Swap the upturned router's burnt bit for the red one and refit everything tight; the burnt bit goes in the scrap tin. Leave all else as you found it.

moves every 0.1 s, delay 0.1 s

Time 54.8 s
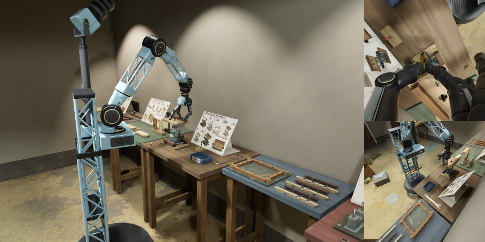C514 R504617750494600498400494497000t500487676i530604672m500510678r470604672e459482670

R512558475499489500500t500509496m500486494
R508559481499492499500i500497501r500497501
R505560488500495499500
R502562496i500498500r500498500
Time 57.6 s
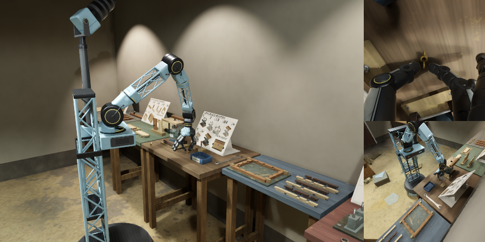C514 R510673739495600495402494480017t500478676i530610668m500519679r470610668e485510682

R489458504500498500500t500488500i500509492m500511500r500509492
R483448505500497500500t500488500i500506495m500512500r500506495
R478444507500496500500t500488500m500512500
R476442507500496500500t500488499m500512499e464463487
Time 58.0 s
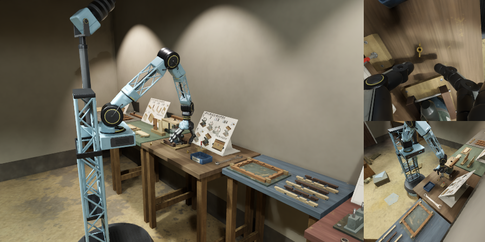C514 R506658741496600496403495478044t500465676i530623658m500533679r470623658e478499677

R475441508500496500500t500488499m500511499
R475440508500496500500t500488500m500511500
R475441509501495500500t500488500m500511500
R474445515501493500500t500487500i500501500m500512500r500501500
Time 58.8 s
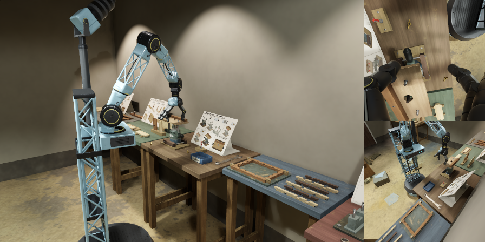C514 R486614752499600497408498461101t500437676i530624657m500561678r470624657e450476668

R495500561502487500500t500488500m500511500
R506510562502488500500t500490500m500511500
R512514557502490500500t500489500m500511500
R509511537502493499500
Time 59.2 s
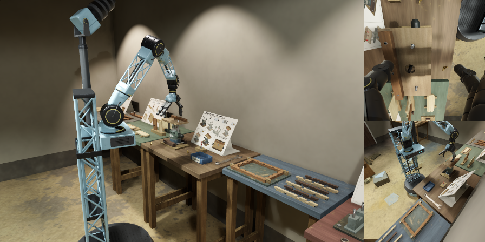C514 R481612773500600498415499447125t500425676i530624658m500574679r470624658e457484681

R504505515t500494500
Rt500498500
hold
hold
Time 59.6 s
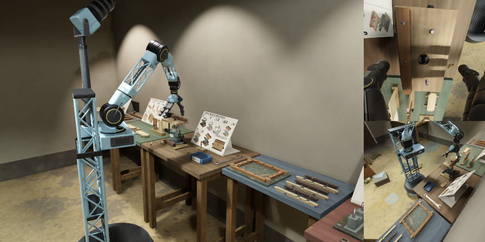C514 R484615785500600500420500440144t500415676i530624658m500583678r470624658e461489687

hold
R500509499500501500500t500502500m500499500
R501518499t500506500m500496500
R501523500t500505500
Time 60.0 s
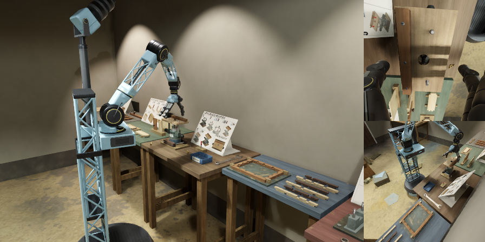C514 R484616785501600500420501440144t500416676i530624658m500583678r470624658e462489687

R501519500m500496500
R500513499t500502500m500496500
R500508499
R500504500t500502499m500496499
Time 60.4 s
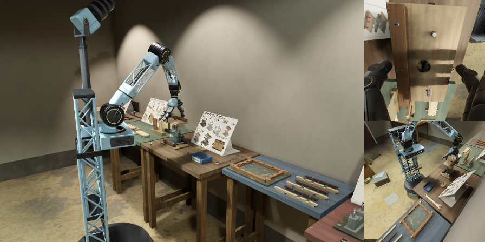C514 R485624785500600500419500441133t500421676i530624658m500577679r470624658e464492690

Rt500503499m500497499
Rm500496500
Rt500503500m500495500
Rt500503500m500495500
Rt500504500m500495500
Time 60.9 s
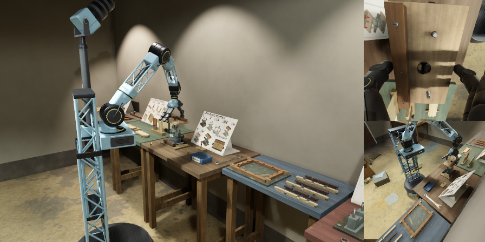C514 R485625785500600500419500441122t500425676i530624658m500570678r470624658e464493690

Rt500504501m500493501
Rt500513502i500497502m500478501r500497502
Rt500523502i500494505m500463499r500494505
Rt500526502i500491507m500460498r500491507
Rt500528501i500493505m500459497r500493505
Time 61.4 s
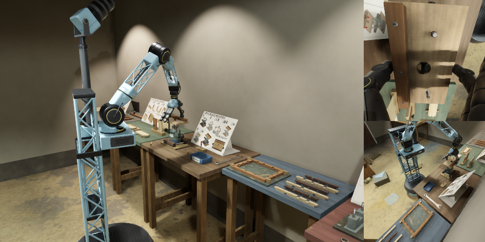C514 R484625785501600500419501441117t500426676i530616664m500568678r470616664e464493690

R501499500i500495503r500495503
R501496500i500499501r500499501
R500492499m500458497
R499488499
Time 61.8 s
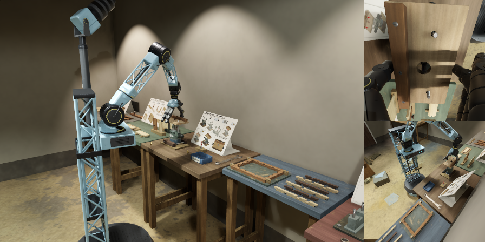C514 R485624785501600500419500441117t500427676i530606672m500568678r470606672e464493690

R500481500
R500474501i500500499r500500499
R493471495
R478474485
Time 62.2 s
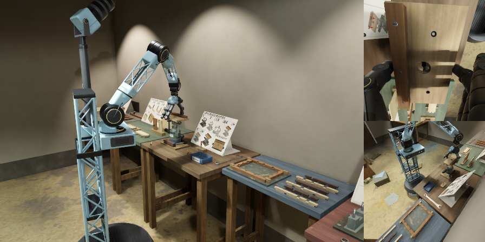C514 R485616785500600500419500441117t500427676i530606672m500567678r470606672e462490688

R464484473
R454495465
R458513461
R470531460
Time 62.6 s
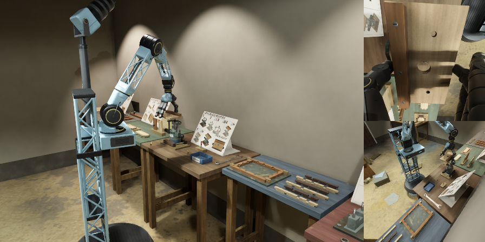C514 R470612774501600500419501441117t500427676i530602674m500568678r470602674e452481680

R483544459
R489550459
R491551460
R495551461
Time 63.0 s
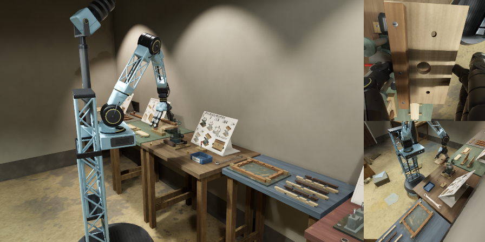C514 R463630758501600500419501441117t500427676i530602674m500568678r470602674e450478677

R502550462
R510549462e517515511
R516549462e520517512
R519549462e522520514
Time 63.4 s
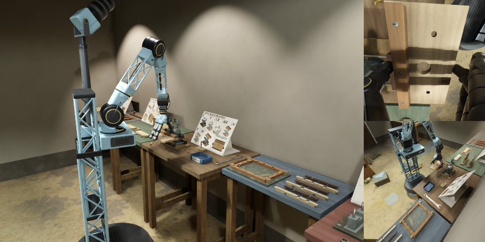C514 R465651743500600500420500441117t500427676i530602674m500568678r470602674e457483680

R517546467e520522517
R513542475e516522522
R508533485e510519523
R504523493e504513521
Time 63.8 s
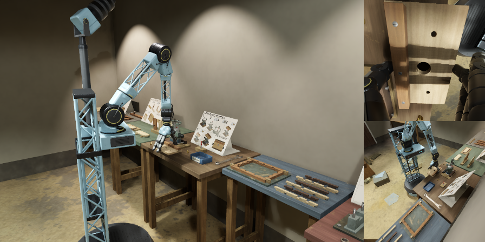C514 R471668732500600500420500440117t500427676i530602674m500568678r470602674e466492686

R501513498
R500507500
R500504500
R500503500
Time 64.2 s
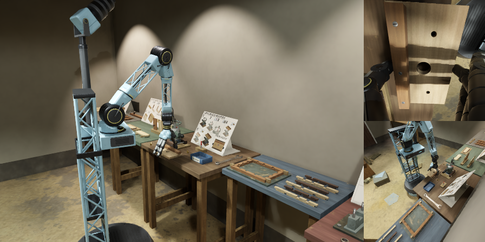C514 R472676730500600500420500441117t500427676i530602674m500568678r470602674e467496693

R500501500
hold
hold
hold
R500500500t500514502i500503498m500479501r500503498
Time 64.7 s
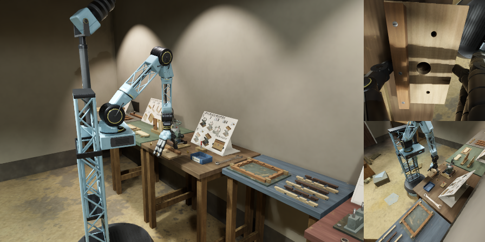C514 R472676730500600500420500440117t500427676i530602674m500568678r470602674e467497694

Rt500499500i500501500m500500501r500501500
Rm500501500
Ri500501499r500501499
Rt500499500m500499500
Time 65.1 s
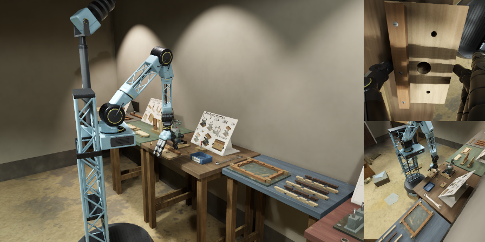C514 R472677730500600500420500440121t500425676i530602674m500570678r470602674e467497695

Rm500501500
Rt500494501i500506497m500506500r500506497
Rt500493501i500514491m500510500r500514491
Rt500494500i500517488m500508500r500517488
Ri500514490m500503500r500514490
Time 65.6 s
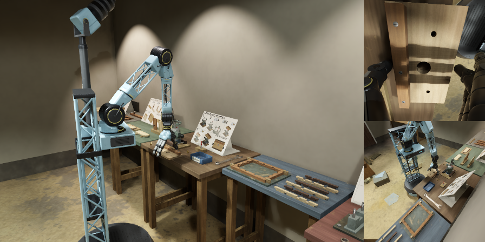C514 R472676730500600500420500440132t500420676i530608670m500576678r470608670e467497694

R500498500t500500499i500509492r500509492
R500495500t500501500i500506495r500506495
R500489500t500502500i500505496r500505496
R500485500
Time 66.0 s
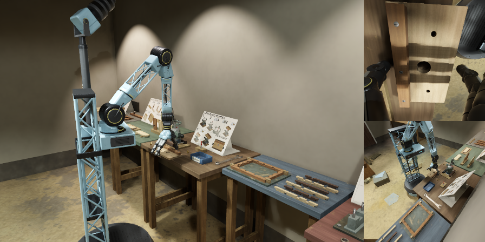C514 R472676730500600500420500441138t500418676i530622659m500579678r470622659e467497694

R500478500
R500472499
R500475499
R500487500
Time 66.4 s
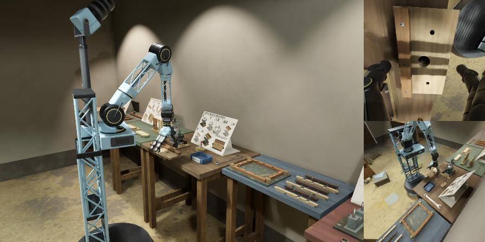C514 R472667730501600500420501440137t500419676i530624658m500579678r470624658e465491686

hold
R500500501
hold
R499497501t500501500m500499500
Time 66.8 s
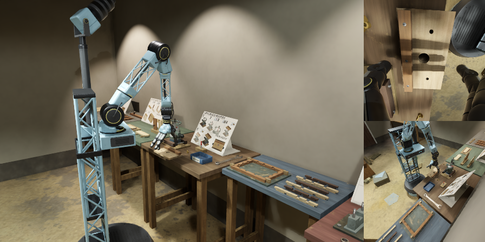C514 R472664730500600500420500441137t500419676i530624658m500579678r470624658e464489682

R496484510t500505500m500495500
R493468518t500508500m500492500
R491457523500501500500t500510500m500490500
R491457524t500509500i500501499m500490500
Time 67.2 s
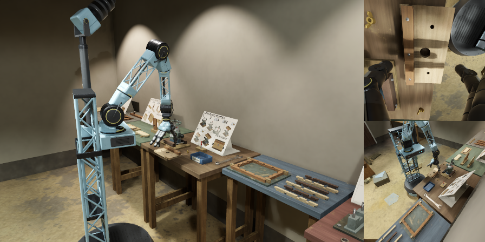C514 R470658734501600500420501441127t500423676i530624658m500574678r470624658e462486679

R492458525t500507500m500489500
R491457525500501501500t500506500m500489500
R491457524t500506500m500489500
R491458525t500507500m500489500
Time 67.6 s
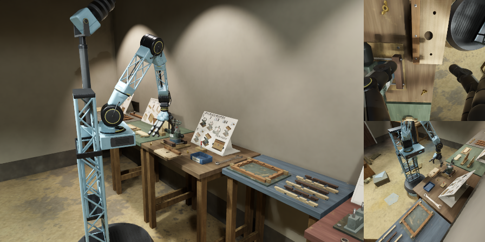C514 R467640743501600500419501442105t500432676i530623658m500561678r470624658e454479674

R493459527500501500500t500508500m500495500
R496461531t500509500m500495500
R502468536500502501500t500509500m500496500e494500508
R508475541500502501500t500509500e503506515
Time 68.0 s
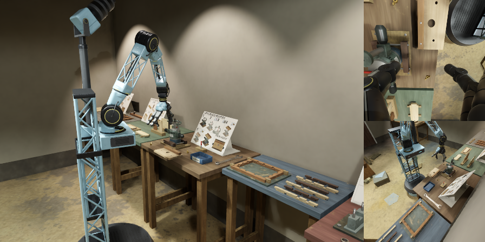C514 R463623754501600500418501443088t500440676i530623658m500552678r470624658e446475671

R512479545t500499500m500496500e510510519
R513481545500502500500t500507499i500499501m500483498r500498502e514513521
R517486544t500502500i500502498m500499500r500501499
R521493543500502500500t500500499i500502498m500503500
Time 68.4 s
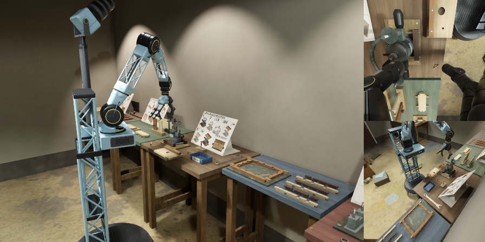C514 R467614771500600500416500445075t500446676i530623659m500544678r470623658e449478678

R528503539t500501500m500508501
R533512534501502499500t500502500i500503497m500504500r500502498
R536517529501502499500i500503497
R534519527501502499500
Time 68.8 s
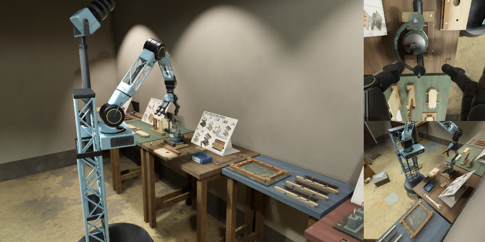C514 R478614787500600499415499447075t500448676i530623659m500547678r470623658e458488688

R527521521
R519525515501501499500
R510530507
R504533502
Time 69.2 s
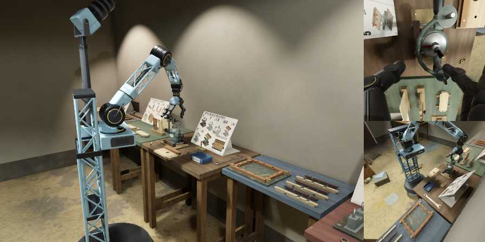C514 R488621796500600499414499449075t500449676i530622659m500548678r470623659e466498697

R500530499
R499521499
R499510500
hold
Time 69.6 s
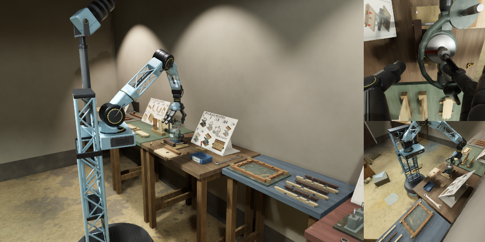C514 R490634797500600500414500449075t500449676i530622659m500548678r470623659e469503701

hold
hold
R504500494
R507501488
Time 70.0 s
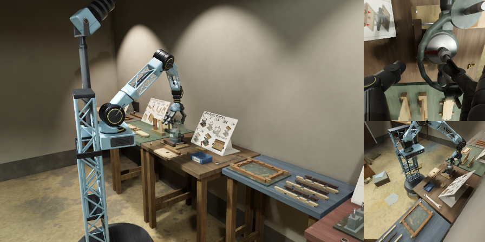C514 R490635797500600500414500449075t500449676i530622659m500548678r470623659e469503701

R508500483
R508499481
R515499481
R520500483m500495500
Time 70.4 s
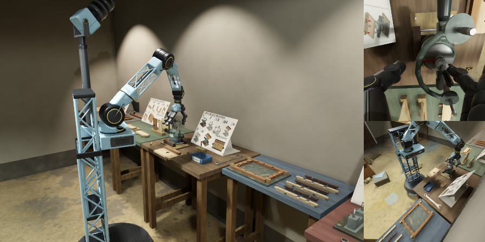C514 R492635791500600500414500450081t500449676i530622659m500554678r470623659e470502697

R516500486m500491500
R504500489m500489500
R484499497
R471499509m500499500
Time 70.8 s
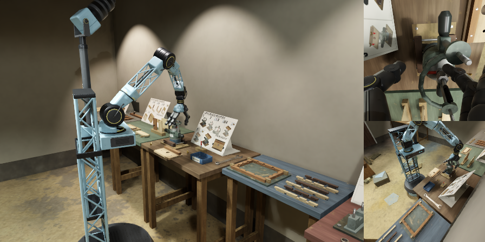C514 R496635785500600500414500449074t500449676i530622659m500547678r470623659e472501693

R477500525m500502500
R493500533
R507500521m500502500
R509500502
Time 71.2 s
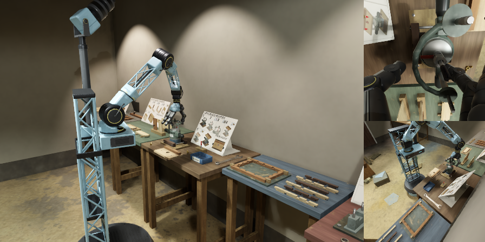C514 R490635795500600500414500449074t500449676i530622659m500547678r470623659e469502698

R507499487
R507499481
R515500481
R520500482m500495500
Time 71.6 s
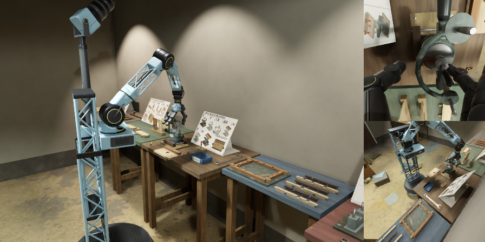C514 R492635791500600500414500450081t500449676i530622659m500554678r470623659e470502697

R516500485m500491500
R505500488m500489500
R484499497m500491499
R471499509m500499500
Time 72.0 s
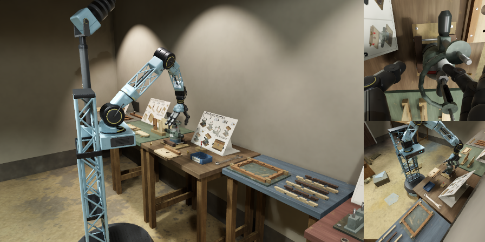C514 R496635785500600500414500449074t500450676i530622659m500547678r470623659e472501693

R477500525m500502500
R494500533
R507500521m500502500
R509500501
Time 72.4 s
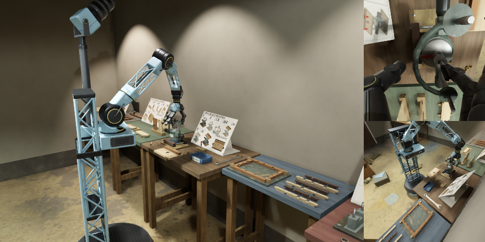C514 R490635795500600500414500449074t500449676i530622659m500547678r470623659e469502699

R507499486
R507499481
R515500481
R520500483m500495500
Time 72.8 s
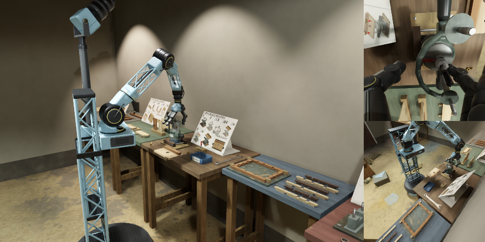C514 R492635791500600500414500450081t500449676i530622659m500554678r470623659e470502697

R516500485m500491500
R504500488m500488500
R484499497m500491500
R471499508m500499500
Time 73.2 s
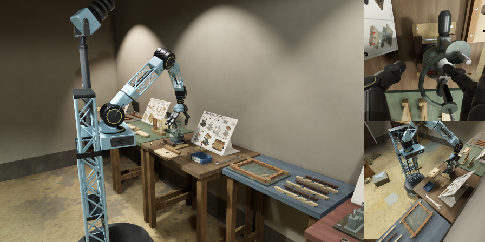C514 R496635785500600500414500449074t500450676i530622659m500547678r470623659e472501693

R478500525m500502500
R494500533m500503500
R507500521
R508500501
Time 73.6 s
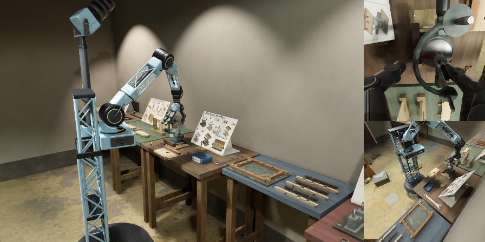C514 R490635795500600500414500449074t500449676i530622659m500547678r470623659e469502698

R507498486
R507499482
R515500481
R520500483m500495500
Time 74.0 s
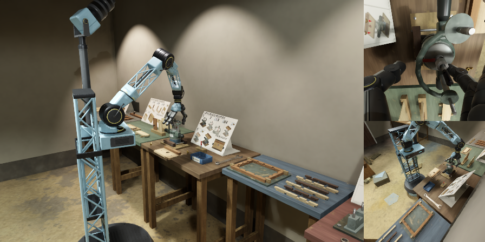C514 R492635791500600500414500450081t500449676i530622659m500554678r470623659e470502697

R516500485m500491500
R505500488m500489499
R484500497m500491499
R471499508m500499500
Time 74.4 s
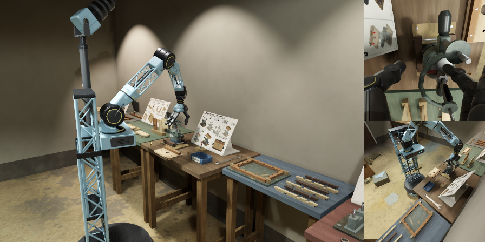C514 R496635785500600500414500449074t500450676i530622659m500547678r470623659e472501693

R477500525m500502500
R494499533
R507500521m500502500
R509500501
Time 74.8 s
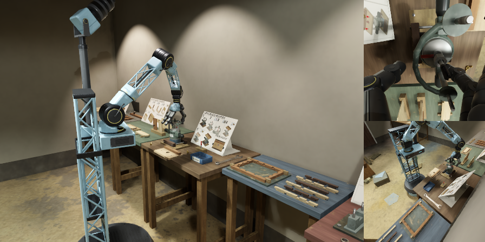C514 R490634795500600500414500449074t500449676i530622659m500547678r470623659e469502698

R507499486
R507499481
R515500481
R520500483m500495500
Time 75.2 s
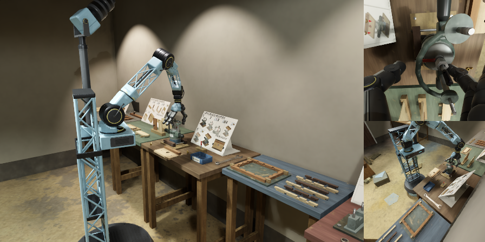C514 R492634791500600500414500450081t500449676i530622659m500554678r470623659e470502697

R516500485m500491500
R504500488m500489500
R484500497m500491500
R471500509m500499500
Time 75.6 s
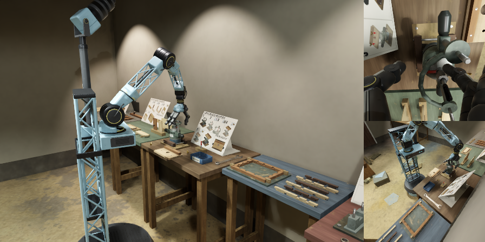C514 R496635785500600500414500449074t500450676i530622659m500547678r470623659e472501692

R478500525m500502500
R494499532
R507500521
R509500502
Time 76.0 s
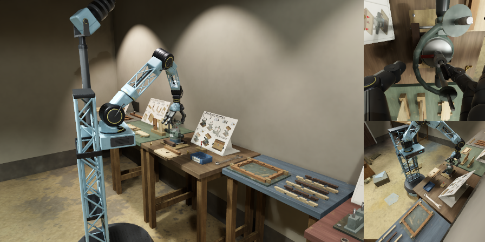C514 R490634795500600500414500449074t500449676i530622659m500547678r470623659e469502698

R507499487
R507499481
R515500480
R520499482
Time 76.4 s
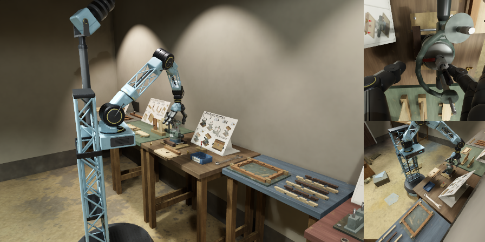C514 R491634792500600500414500450079t500449676i530622659m500553678r470623659e470502697

R516500485m500491500
R504500488m500489500
R484500497m500491500
R471499506m500499500
